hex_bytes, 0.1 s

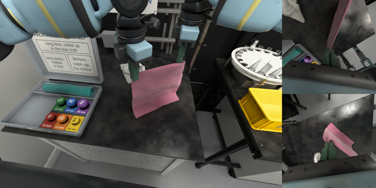R 146 251 387, 0 100 -1, -22 -1 -98, 2. L -22 251 286, 0 100 0, 54 0 -84, 2. Base. Head 8 50. Camera 459, 0 77 64, 100 0 0

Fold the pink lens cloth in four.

7BE7CA84F800800800FFF8007A984E800800800FFF800800800800800
